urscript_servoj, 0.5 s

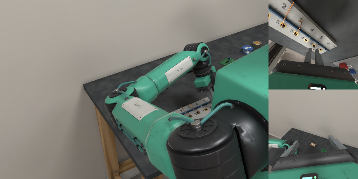R joints 31 69 29 134 -98 95 14, 441 -419 1337, 87 17 -47, 29 -93 21, 110. L joints 66 -8 -83 76 -91 87 106, 425 -224 902, -39 -17 -90, 41 -91 0, 13. Torso joints 675. Camera -109 493 1601, 67 -44 -59, -58 -81 -6
servoj([0.5397, 1.2023, 0.5030, 2.3332, -1.7020, 1.6556, 0.2430]) # right
rq_move(0) # right
servoj([1.1534, -0.1323, -1.4506, 1.3306, -1.5890, 1.5134, 1.8433]) # left
rq_move(224) # left
set_torso([0.675])

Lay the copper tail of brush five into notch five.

servoj([0.5403, 1.2031, 0.5020, 2.3335, -1.7017, 1.6551, 0.2439]) # right
servoj([1.2250, -0.2238, -1.5209, 1.2658, -1.5917, 1.6249, 1.4471]) # left
